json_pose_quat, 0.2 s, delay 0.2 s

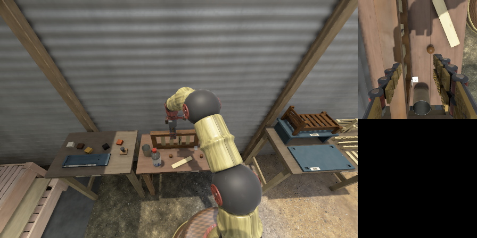R 686 125 255, 1 0 -100, -100 9 -1, 53. Camera 57 181 1082, 67 -11 -73, -15 -99 0
{"arm": {"position": [0.686, 0.125, 0.255], "rotation": [0.005, -0.673, 0.740, -0.002], "gripper": 0.053}}

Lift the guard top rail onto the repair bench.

{"arm": {"position": [0.732, 0.105, 0.259], "rotation": [0.004, -0.673, 0.740, -0.002]}}
